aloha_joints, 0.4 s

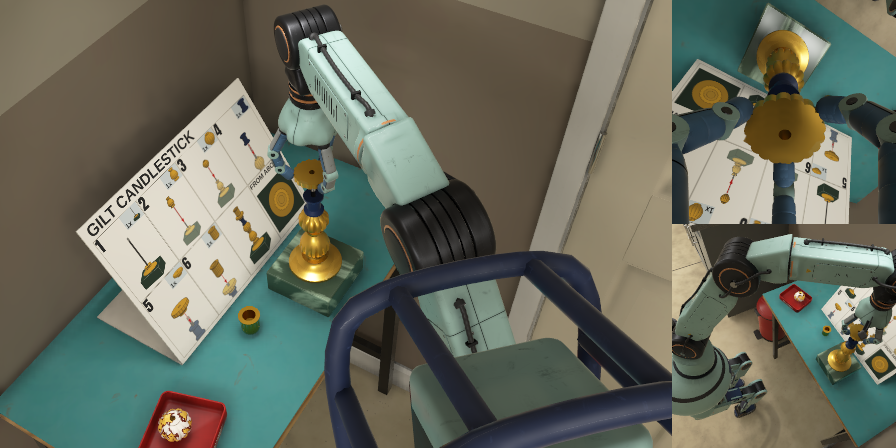R joints 38 19 62 8 91 -125, 428 -300 281, -1 1 -100, 5 100 1, 53, tips 0 -34 146, 30 17 146, -30 18 146. Torso joints 139. Base. Camera 1 430 1144, 30 -57 -76, -89 -47 0
[0.666, 0.326, 1.084, 0.132, 1.582, -2.182, 0.37, 0.000, -0.034, 0.146, 0.030, 0.017, 0.146, -0.030, 0.018, 0.146, 0.139, 0.000, 0.000, 0.000]

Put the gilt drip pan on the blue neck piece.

[0.665, 0.323, 1.104, 0.131, 1.564, -2.183, 0.27, 0.000, -0.022, 0.143, 0.016, 0.009, 0.141, -0.015, 0.008, 0.141, 0.139, 0.000, 0.000, 0.000]
